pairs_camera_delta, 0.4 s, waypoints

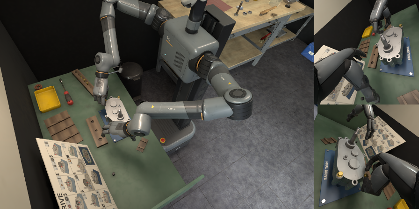R -287 -18 1030, -9 64 77, -15 75 -64, 10, tips 17 28 107, 26 64 109, 6 44 75, -13 40 67. L -174 142 892, -11 56 82, 94 32 -10, 96, tips 17 22 117, 30 -115 118, 6 -116 119, -19 -116 116. Base. Camera 1807, 10 -57 -82

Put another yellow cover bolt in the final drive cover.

R: position x=+4 y=-22 z=-32 rotation rx=+0.0 ry=-0.1 rz=+0.0 grip=-1 thumb thumb_x=+0 thumb_y=+0 thumb_z=+0 index index_x=+0 index_y=+0 index_z=+0 middle middle_x=+0 middle_y=+0 middle_z=+0 ring ring_x=+0 ring_y=+0 ring_z=+0 | L: position x=+0 y=+0 z=+0 thumb thumb_x=+0 thumb_y=+0 thumb_z=+0 index index_x=+1 index_y=-1 index_z=+0 middle middle_x=+0 middle_y=+1 middle_z=+0 ring ring_x=+0 ring_y=+1 ring_z=+0 | base forward=+0 left=+0 turn_left=+0.0
